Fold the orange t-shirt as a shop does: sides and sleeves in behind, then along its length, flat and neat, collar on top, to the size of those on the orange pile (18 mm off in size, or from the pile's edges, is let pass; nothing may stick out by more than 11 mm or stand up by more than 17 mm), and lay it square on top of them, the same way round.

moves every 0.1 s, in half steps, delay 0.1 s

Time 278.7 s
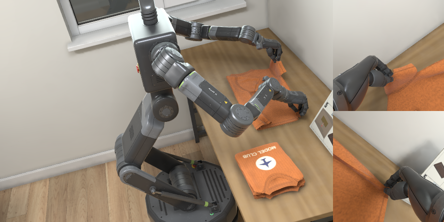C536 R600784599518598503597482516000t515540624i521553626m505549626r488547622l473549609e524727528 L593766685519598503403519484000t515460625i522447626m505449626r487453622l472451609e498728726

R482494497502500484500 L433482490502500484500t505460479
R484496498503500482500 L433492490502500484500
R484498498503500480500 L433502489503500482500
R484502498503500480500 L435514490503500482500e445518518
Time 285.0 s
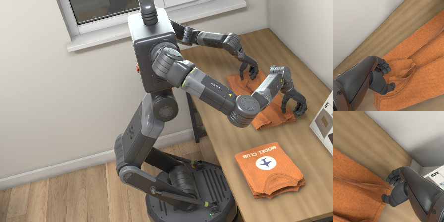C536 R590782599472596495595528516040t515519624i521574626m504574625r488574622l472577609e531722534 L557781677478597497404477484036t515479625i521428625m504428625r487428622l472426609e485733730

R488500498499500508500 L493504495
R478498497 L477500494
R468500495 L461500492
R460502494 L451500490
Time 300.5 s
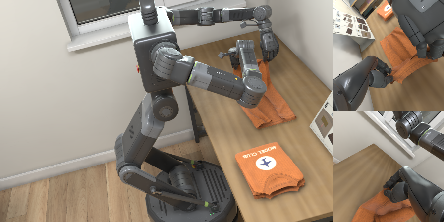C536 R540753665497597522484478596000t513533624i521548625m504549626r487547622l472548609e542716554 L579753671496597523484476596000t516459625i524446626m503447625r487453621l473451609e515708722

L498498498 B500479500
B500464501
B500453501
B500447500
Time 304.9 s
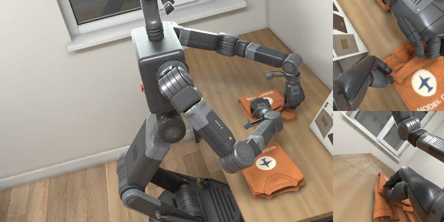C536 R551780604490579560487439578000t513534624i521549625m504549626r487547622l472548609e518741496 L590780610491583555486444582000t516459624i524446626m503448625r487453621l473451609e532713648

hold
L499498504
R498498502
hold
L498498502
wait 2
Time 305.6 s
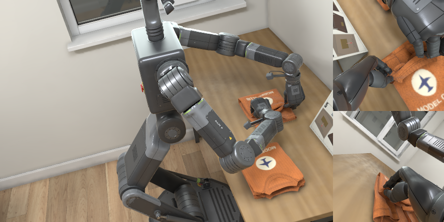C536 R551780604490579560487439578000t513534624i521549625m504549626r487547622l472548609e518741496 L590780610491583555486444582000t516459624i524446626m503448625r487453621l473451609e532713648

R498498498 L498500498
R497500495 L497500493
R497502493 L498500489e504492488
R497502493e501496494 L498500489502500500500e506488487
R499500492502500500500 L499500492e506488487
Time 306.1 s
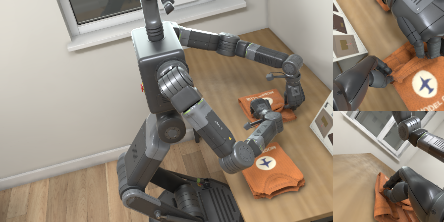C536 R551781603490579561487439578000t513534624i521549625m504549626r487547622l472548609e518741496 L590781609491583556486444581000t516459624i524446626m503448625r487453621l473451609e532712647

R499500494 L497502491e506492489
L499498496
hold
hold
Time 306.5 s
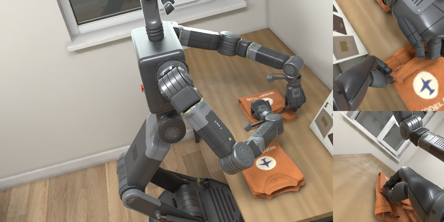C536 R551781602490578561487438577000t513534624i521549625m504549626r487547622l472548609e517741495 L590781607490582556486443581000t516459624i524446626m503448625r487453621l473451609e533710645

R498498502
hold
hold
R497500504
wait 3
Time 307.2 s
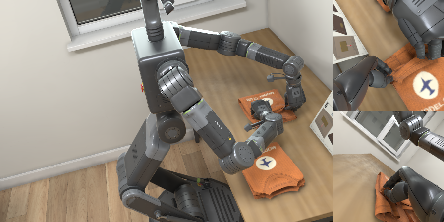C536 R551781602490578561487438577000t513534624i521549625m504549626r487547622l472548609e517741495 L590781607490582556486443581000t516459624i524446626m503448625r487453621l473451609e533710645

R498494502494500499500t506536484l500501500 L498496502498502500500
R498492502490500498500t504525490i499491495m500497496r499507501l499507501 L499492504496502499500t502477488i496512494m501501498r499493501l498493501
R498490502488500498500t502502499i500510501m499515501r499516501l498519502 L499492504492500499500t499503498i498493499m500488500r499483502l497483502
R498492502488500498500t502483501i500525500m500522499r500526500l500525500 L499492504490500498500t499523501i499484500m500479501r499476501l499477501
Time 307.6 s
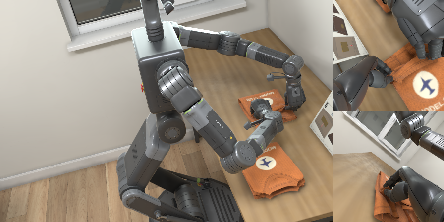C536 R551781602490581558487441580001t513536624i522551626m504552626r487551622l471553610e519740494 L590780608491583555487445582000t515458624i522444626m504445625r487449622l472447610e533710646

R498492502486500498500t502479501i499524499r500519500l501518499 L497494504488500498500t500527501i499481499m500483500r500478500l501478499
R498494502484500497500t501480501i499518499m501514499r501509499 L497494504486500498500i499484499m500486500r502488499l502487498
R498494500480500497500t500493500i499506500r501506499l501506499 L498496502484500497500t500507499i499492499m500494500r501494499l501493499
R498494500480500497500t500499500 L498496502484500497500i500498500
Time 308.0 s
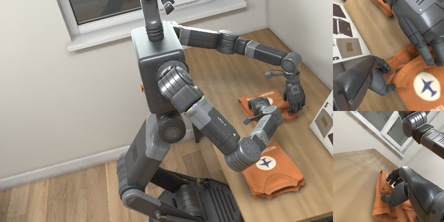C536 R551780602491587549486450585045t515516625i521577625m504575626r487573622l472575610e523736493 L590780608492588547486452587044t515483624i521424625m504424625r487425622l472423609e533711651

R500496500479500495500t500502500i500499500m500501500 L498496500482500497500t500499500
R500496502479500495500 L498496502480500497500r500499500
R498496502474500496500e540462506 L498496500476500496500
R496496501474500498500 L498496500474500496500m500501500
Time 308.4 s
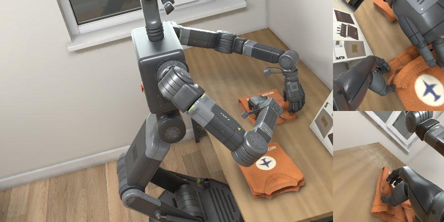C536 R551780601494593536484464592044t516517625i521576625m504577626r488577622l472578609e529730493 L590780607494593536485464592044t515483624i521424625m504423625r487423622l472421610e531713656

R498496500472500496500 L498498500474500496500
R498496500472500496500 L498496498474500496500
R500496500482500497500 L498498500482500497500
R498496500492500499500
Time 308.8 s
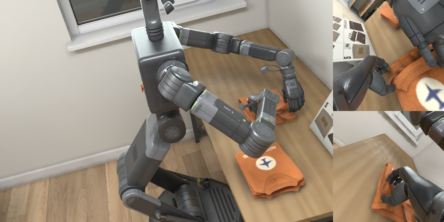C536 R551780600497598518484482597044t516517625i521576625m504577626r488577622l472578609e536724496 L590779606497598519484481597044t515483624i521424625m504424625r487423622l472421610e527717662

L498498500
hold
hold
hold
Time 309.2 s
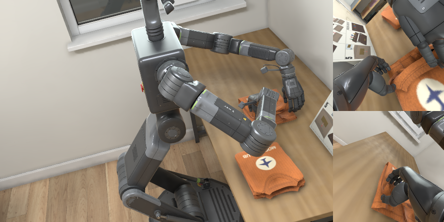C536 R551779600497599516484483597044t516517625i521576625m504577626r488577622l472578609e537723496 L590779606497598517484482597044t515483624i521424625m504424625r487423622l472421610e527718663

R500494502498500500500 L498494502498500500500
R499492504496500499500 L496490501494500499500
R497488504494500499500 L495488503492498499500
R497488504492500499500 L495488505492498499500
R499488504490500496500 L495488505490500498500
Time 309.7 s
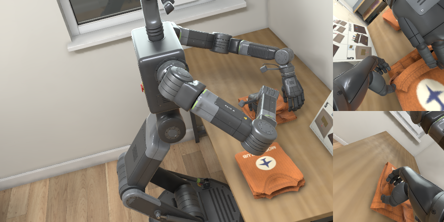C536 R551778600497599514484485598044t516517625i521576625m504577626r488577622l472578609e538722497 L590778606498599514484485598044t515483624i521424625m504424625r487423622l472421610e526718664

R499488506488500496500 L495488507488500498500
R499490506488500498500 L493490507486500498500
R499492508488500498500 L491492509486500498500
R500494514484500497500 L490496515484500497500
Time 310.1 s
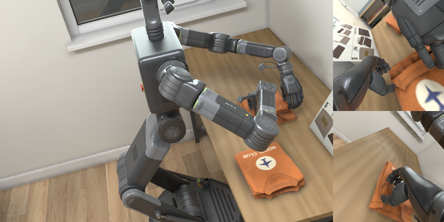C536 R551777601499600507483493598044t516517625i521576625m504577626r488577622l472578609e540720500 L589776607499600507483493598044t515483624i521424625m504424625r487423622l472421610e524720668

R499496520480500497500 L488496522482500497500
R498498528478500497500 L485500530480500497500
R497498532478500497500 L484500536478500497500
R499498532480500497500 L484502534478500497500
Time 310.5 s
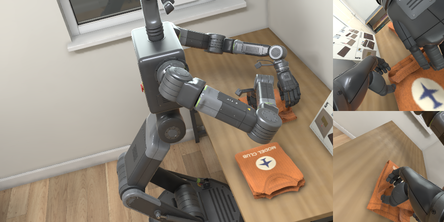C536 R552776604501600495483505598044t516517625i521576625m504577626r488577622l472578609e545718507 L587776610501600495483505598044t515483624i521424625m504424625r487423622l472421610e519723674

R498500528482500497500 L485502528482500497500
R497508518488500498500 L489508518488500498500
R498514510492500497500 L493514509492500499500
R499518504494500497500 L495518503494500499500
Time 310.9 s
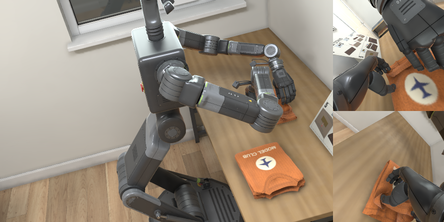C536 R551777609503598483484518597044t516517625i521576625m504577626r488577622l472578609e548717518 L585777615503598483484518597044t515483624i521424625m504424625r487423622l472421610e513727679

R500518502496500499500 L496518499496500499500
R498512498 L497510495
R499504492 L500502490
R501498480 L501498482
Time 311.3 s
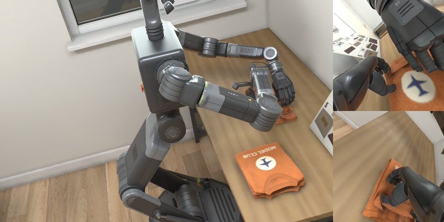C536 R552780610503598480484521597044t516517625i521576625m504577626r488577622l472578609e548718520 L584781616504598479484521596044t515483624i521424625m504424625r487423622l472421610e511729678

R502496474e502490476 L502498474e512496490
R503496468 L503498468
R504498464 L504498464
R504498462 L504496460
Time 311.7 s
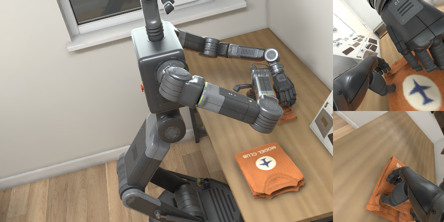C536 R552780605503598480484520597044t516517625i521576625m504577626r488577622l472578609e548717516 L585781611503598480484521596044t515483624i521424625m504424625r487423622l472421610e513729676

R504498462 L504498460
R504498462 L504496462
R504498464 L503498466
R503498466 L504496464
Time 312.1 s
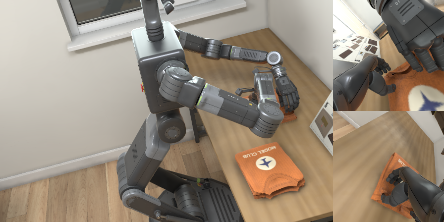C536 R554780598504598480484520597044t516517625i521576625m504577626r488577622l472578609e546716509 L586781604503598480484521596044t515483624i521424625m504424625r487423622l472421610e516729671

R504498464 L504498464
R504498464 L504498462
R504498462 L504498464
R504498464 L504496464
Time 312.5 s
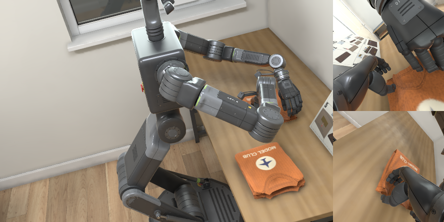C536 R555780591503598480484520597044t516517625i521576625m504577626r488577622l472578609e545715503 L587781597503598480484521596044t515483624i521424625m504424625r487423622l472421610e518729666

R503498468 L505498468
R502498472 L504498472
R504498476 L501498478
R503498484 L501498484
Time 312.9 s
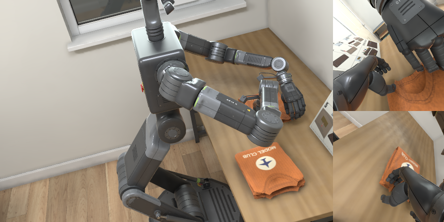C536 R556780584503598480484520597044t516517625i521576625m504577626r488577622l472578609e543714497 L589781590503598480484521596044t515483624i521424625m504424625r487423622l472421610e520729661

R500496490 L499498492
R499492496 L499492496
R498488500502500500500 L498486500502500500500
R496480501504500501500 L498480500506500501500
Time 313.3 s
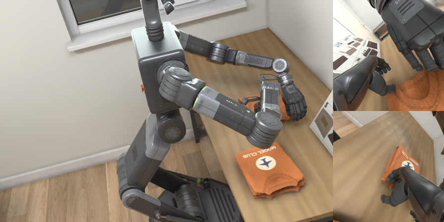C536 R556780581503598480484520597044t516517625i521576625m504577626r488577622l472578609e542713495 L589780587504598480484521596044t515483624i521424625m504424625r487423622l472421610e521728660

R496474501506500501500 L498474500506500501500
R498470502508500501500 L500470500506500501500e513478508
R498470500508500501500 L500468502508500501500
R496472501508500501500 L500470502508500501500
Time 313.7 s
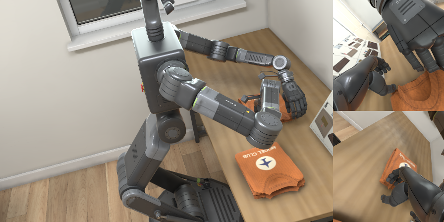C536 R556775582503599484484516597044t516517625i521576625m504577626r488577622l472578609e541712493 L589776587503599483484517597044t515483624i521424625m504424625r487423622l472421610e522726661

R496474501506500501500 L500470500506500501500
R496476501506500501500 L500474502506500501500
R495480503504500501500 L500476502506500501500
R497486504
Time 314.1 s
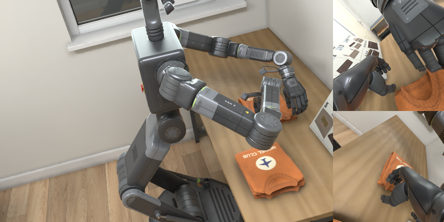C536 R556771582502599489483512598044t516517625i521576625m504577626r488577622l472578609e541711490 L590771588502599488483512598044t515483624i521424625m504424625r487423622l472421610e525722662

L498492500
hold
hold
R496500510504500499500t499495500i500505500m500505500r500505500l500505500 L498498512502500500500t500505500i500495500m500495500r500495500l500495500
R495502521506500499500e505502509 L499500522504500501500
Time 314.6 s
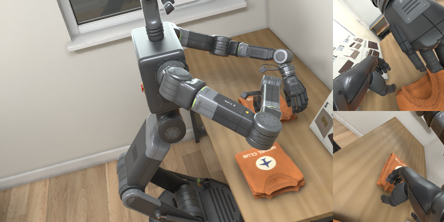C536 R556769582502599490484511598044t516517625i521576625m504577626r488577622l472578609e541710490 L590769588501599490483510598044t515483624i521424625m504424625r487423622l472421610e525721662

R493506531508500501500 L499504534506500501500
R494510538508500501500 L498510538508500499500
R492516537508500501500 L499516542508500499500
R492520539508500501500 L500522540508500501500
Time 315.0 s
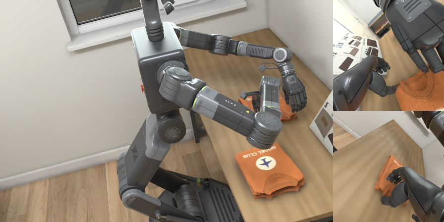C536 R555771587501600494484506598054t515513625i521581625m504582626r488582622l472583609e542712493 L590770593501600494483506598053t515487624i521419625m504419625r487418622l472416610e525720664

R493526533508500501500 L500526536508500501500
R495530530508500499500 L499528530508500501500
R495532519506500499500 L498530524506500501500
R495532517506500501500 L499532518506500501500
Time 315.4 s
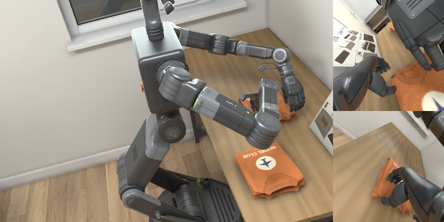C536 R554776594500600500484500599054t515513625i521581625m504582626r488582622l472583609e541716497 L590776601500600499483501599053t515488624i521419625m504419625r487418622l472416610e524721666

R496530512504500501500 L498530512
R497524508 L499526506
R497514504 L497514504
R498504502502500500500
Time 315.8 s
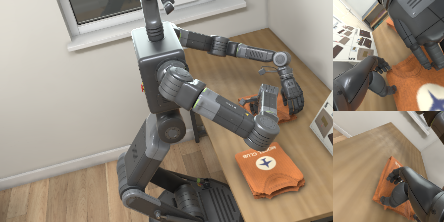C536 R553782597500600502483498599054t515513625i521581625m504582626r488582622l472583609e540720499 L590782604500600502483498599053t515488624i521419625m504419625r487418622l472416610e523723665

hold
hold
hold
R498502500 L498502500
R498510500 L498512500
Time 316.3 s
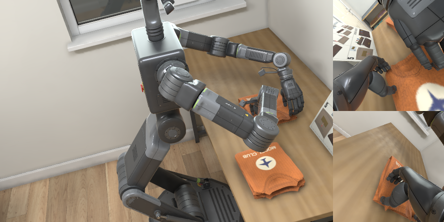C536 R553783597500600503483497599054t515513625i521581625m504582626r488582622l472583609e540721499 L590783604500600502483498599053t515488624i521419625m504419625r487418622l472416610e523723665

R498518500498500500500 L498518500502500500500
R498520500 L500520500
R498516500 L500518500
R498512500 L498512500
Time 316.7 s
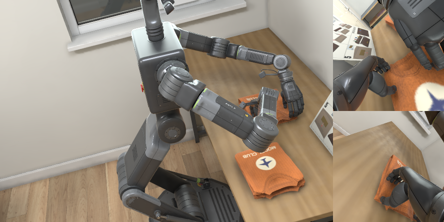C536 R553786597500600503483497599054t515513625i521581625m504582626r488582622l472583609e539722500 L590786604500600503483497599053t515488624i521419625m504419625r487418622l472416610e523724663

L498508500
L498506502
R500504500t501500500
Ri500501500 Lt500499500m501499500
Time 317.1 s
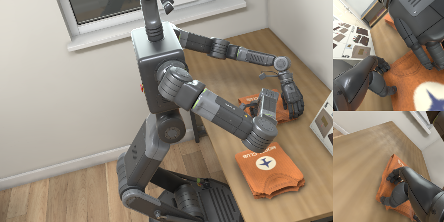C536 R553787597500600503483497599053t514513625i521581625m504581625r488582622l472583609e539722500 L590787603500600503483497599054t515489624i521419625m504419625r487418622l472416610e523724662

Rm499500500
R498504500 Li500499501
Lt499498501
hold
Rt500499499
Rm500501500 Li500498500m500499501
hold
Rt501500500
Ri500502501m500501501 Lt500498499m499500500
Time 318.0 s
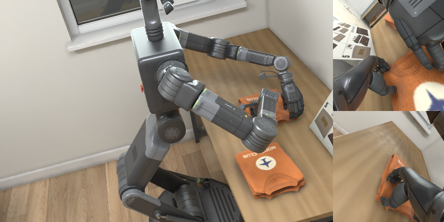C536 R553787597500600503483497599054t515512624i521581626m504581625r488582622l472583609e539723500 L590787604500600503483497599054t515488625i521419626m504418626r487418622l472416610e523724663

Rt501500501
hold
Lt499498500
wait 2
Ri501502499
Li500499500
Li500499500
Ri500502500 Li500499499
R498506498502500500500
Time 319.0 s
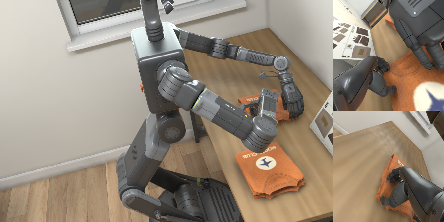C536 R553787597500600503483497599054t515512624i521582625m504581625r488582622l472583609e539723500 L590787604500600502483498599054t515488624i521419626m504419626r487418622l472416610e523724663

R498506498506500501500
Rt500500501 Li500499500m501500499
Rt500500501
Rt500499500i500501501
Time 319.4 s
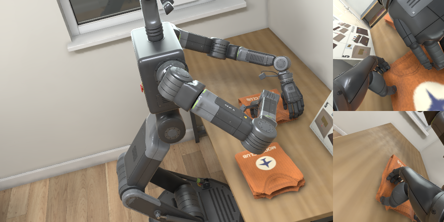C536 R553787597499600506483494598054t515512625i521582625m504581625r488582622l472583609e538723499 L590787604500600503483497599054t515488624i521418625m504419625r487418622l472416610e523724663

Rt500500499m500501500 L498506502
Ri500500501 Li500499501
hold
Lm500500501
Ri500500499 Li500499500
Lm499500501
hold
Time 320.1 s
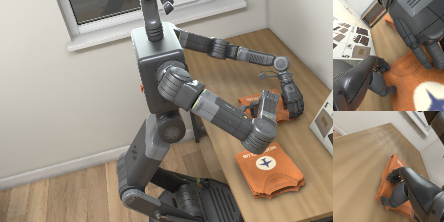C536 R553787597499600506483494598054t515512624i521582626m504581625r488582622l472583609e538723499 L590787604500600503483497599054t515488624i521419625m504419625r487418622l472416610e523724663

Rt500502501i500498500m500499501r500498500l500498500 Lt500496500i500502500m500502500r500502500l501501500
R498506500t500505500i500495500m500495500r500495500l500495500 Lt500495500i500505500m500505500r500505500l501504500
Rl500495500 Lm500505500
R498506500500500500500i500495500m500495500r500495500l500495500 Lt500495500i500505500m500505500r500505500l500503500
Rt500504500i500495500m500495500r500495500l500495500 Li500505500m500505500r500505500l500503500
